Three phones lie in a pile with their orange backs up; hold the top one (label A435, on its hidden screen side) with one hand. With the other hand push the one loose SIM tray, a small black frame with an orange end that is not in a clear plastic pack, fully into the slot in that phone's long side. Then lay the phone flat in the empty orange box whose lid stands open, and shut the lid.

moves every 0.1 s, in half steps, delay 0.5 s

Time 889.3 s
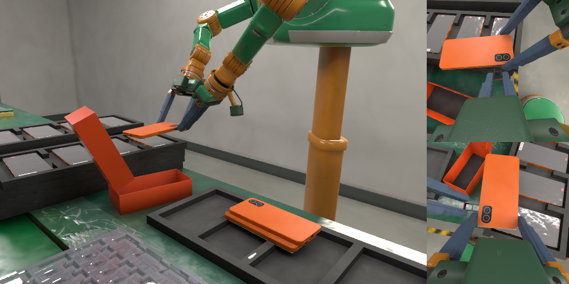C516 R472552470467582453418500557074e498477543 L482550458445575536555500583016e534475400

L499500506
hold
L501500504500500500510
L502500503500500500506
hold
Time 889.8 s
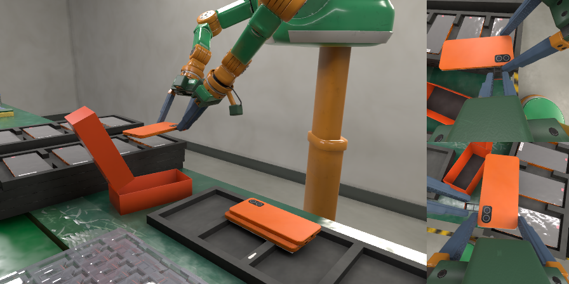C516 R472552470467582452418500557074e498477543 L482550458445575536555500583016e533475400

hold
L504500499
L512504492
L520508487
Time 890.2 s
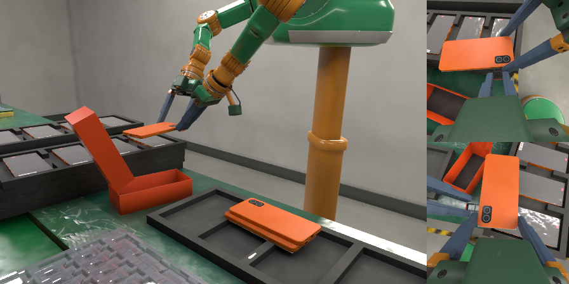C516 R472552470467582453418500557074e498477543 L481550459445575536555500583026e533475400

L518510483
L510510486
hold
hold
hold
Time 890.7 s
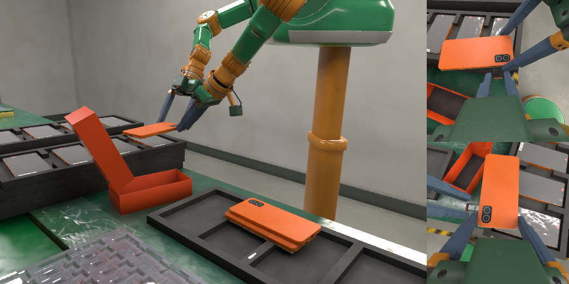C516 R472552470467582452418500557074e498477543 L482551458445575536555500583022e534475400

L504500502500500500478
hold
hold
hold
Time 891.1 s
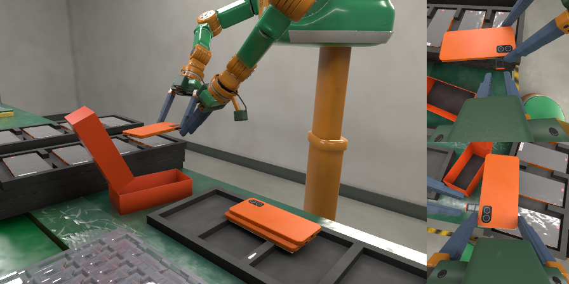C516 R472552470467582453418500557074e498477543 L484553455445575536555500583022e536475399

L499500503
L494498506
L489498512
L487498513
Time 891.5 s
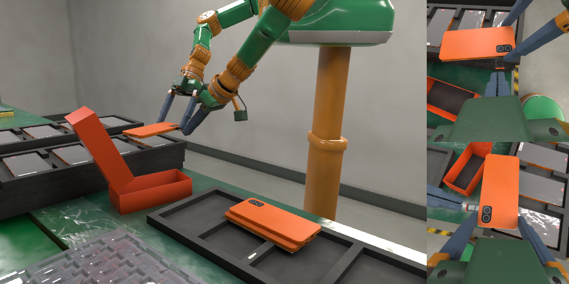C516 R472552470467582452418500557074e498477543 L484553455445575536555500583001e536475399

L486498514
L484500513
L486500512
L487498513
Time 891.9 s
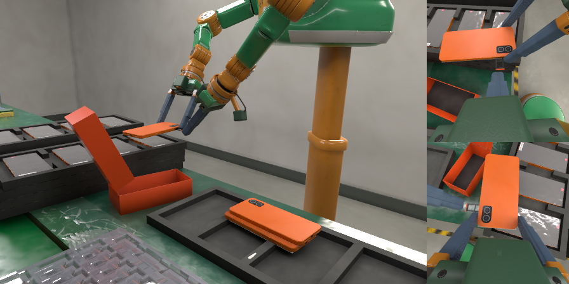C516 R472552470467582453418500557074e498477543 L484553455445575536555500583000e536475399

L487498513
L484498516
L482496517
L486496514
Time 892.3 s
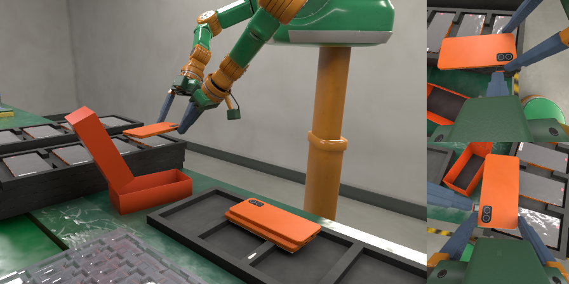C516 R472552470467582453418500557074e498477543 L480553458445575536555500583000e532476401

hold
hold
hold
L512498497
